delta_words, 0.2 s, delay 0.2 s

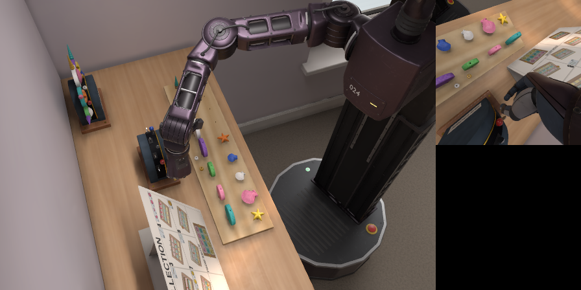R -119 1075 620, -38 81 44, 37 57 -73, 1, tips 13 30 103, 14 50 104, 5 36 61, -9 34 55, -18 33 49. Base. Camera 1215, 0 84 54, 100 0 0

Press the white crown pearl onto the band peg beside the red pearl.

R right 29 down 18 away 40 tipnear 13 ccw 2 tipright 11 open 9t499493501i499506501m500500501r500500501l500500501 B500500500
